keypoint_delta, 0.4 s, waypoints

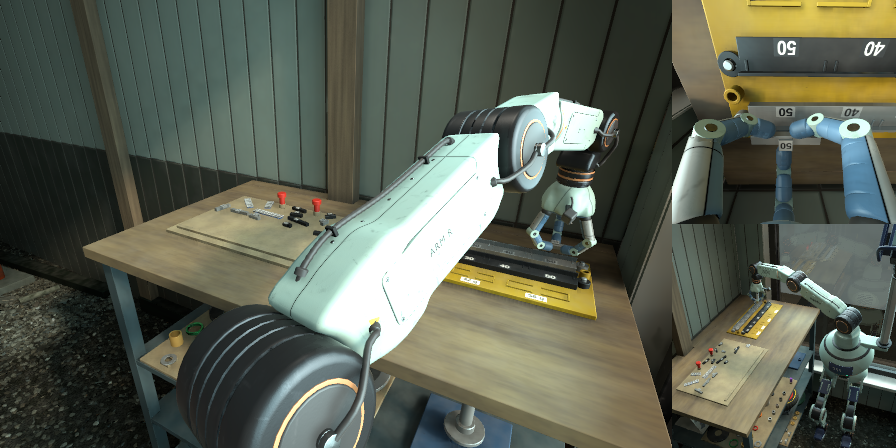R 464 365 713, 2 100 5, -53 -3 85, 22, tips 0 -19 132, 15 7 132, -18 10 132. Base. Camera 414, 0 40 92, 100 0 0

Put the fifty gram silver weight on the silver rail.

R500507501490499509505500484t500501499i497500499m504499499 B500500500
